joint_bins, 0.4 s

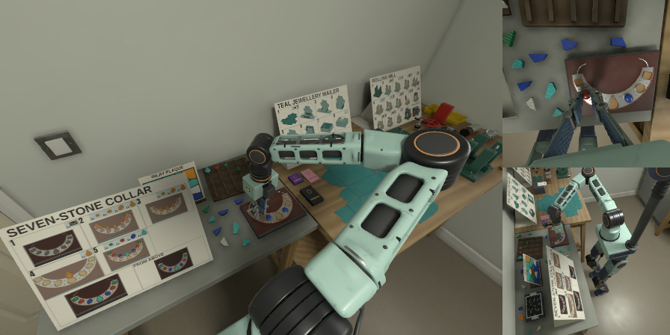R joints 84 73 82 127 -81 74 31, 380 -150 917, 0 -1 -100, 16 -99 1, 19. Torso joints 415. Base. Head -29 43. Camera -7 95 1556, 64 -35 -68, -48 -88 0

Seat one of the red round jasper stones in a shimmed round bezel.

128 129 125 129 125 126 129 54 128 128 128 128 128 128
